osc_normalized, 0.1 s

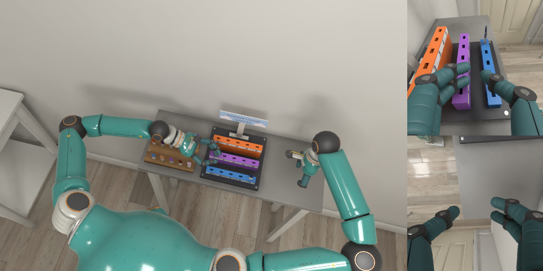R 454 -371 179, 1 0 -100, 99 11 1, 44, tips 0 -31 145, 12 30 146, -12 31 147. L 448 -69 92, 9 -88 -47, -99 -5 -10, 13, tips 0 16 145, 12 -15 147, -12 -15 147. Base. Camera -31 -174 1198, 44 14 -89, 34 -94 2

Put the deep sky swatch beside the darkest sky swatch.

[0.000, 0.000, 0.000, 0.000, 0.000, 0.000, 0.29, 0.000, 0.000, 0.000, 0.000, 0.000, 0.000, 0.000, 0.000, 0.000, 0.023, 0.127, 0.003, 0.011, -0.006, 0.005, 0.79, 0.000, 0.000, 0.000, 0.000, 0.000, 0.000, 0.000, 0.000, 0.000, 0.000, 0.000, 0.000]
